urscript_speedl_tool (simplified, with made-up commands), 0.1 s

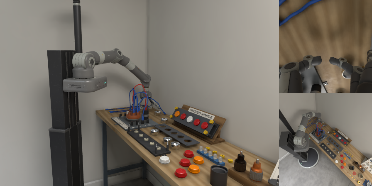R 63 525 1983, 2 100 -7, 99 -1 13, 21, tips 0 -23 158, 30 125 157, 0 21 160, -30 125 157. Base. Camera 558, 0 18 98, 100 -1 0

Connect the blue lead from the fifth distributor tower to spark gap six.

speedl(in_tool([-0.007, 0.017, -0.112, -0.12, 0.02, -0.78]), a=5)
rq_move(219)
set_thumb([0.000, 0.000, 0.000])
set_index([0.000, 0.000, 0.000])
set_middle([0.000, 0.000, 0.000])
set_ring([0.000, 0.000, 0.000])
set_base([0.000, 0.000, 0.00])
